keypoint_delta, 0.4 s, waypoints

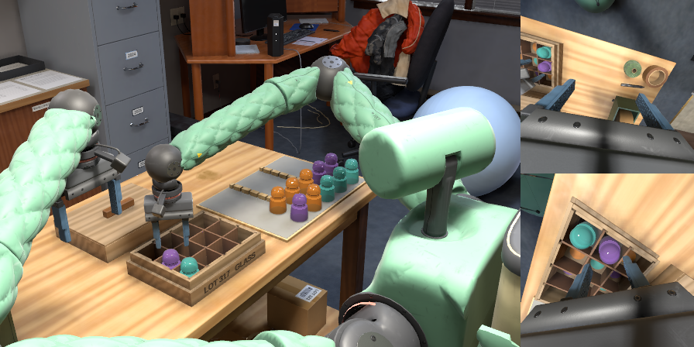R -225 775 1236, 0 100 0, -99 0 -13, 56. L -322 558 965, 0 100 0, -58 0 -81, 110. Base. Camera 883, -1 43 90, 100 2 0

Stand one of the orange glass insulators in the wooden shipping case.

R601483622499499501499499501 L501500501 B500500500
